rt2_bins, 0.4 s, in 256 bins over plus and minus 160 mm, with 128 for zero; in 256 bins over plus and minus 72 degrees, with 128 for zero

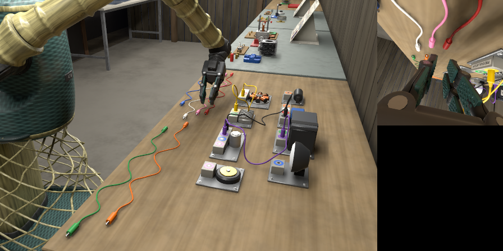R 717 -17 66, -16 -80 -57, 98 -20 0, 22. Base. Camera 755 -1140 501, -8 89 -44, 100 10 0

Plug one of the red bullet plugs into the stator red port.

0 128 129 105 128 128 127 206 128 128 128
